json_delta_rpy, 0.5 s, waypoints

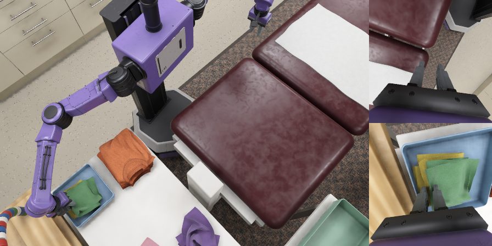R 139 -753 821, 2 13 -99, 17 98 14, 18. L 328 407 942, 0 0 -100, -100 0 0, 32. Base. Camera 654 -547 2024, -26 30 -92, 80 60 -4

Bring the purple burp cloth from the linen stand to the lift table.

{"right": {"position": {"x": 2.3, "y": 5.6, "z": 32.5}, "rotation": {"roll": -2.1, "pitch": 1.3, "yaw": 0.0}, "grip": 0.26}, "left": {"position": {"x": 0.1, "y": 0.3, "z": -0.1}}, "base": {"forward": 0.1, "left": 0.0, "turn_left": 0.0}}
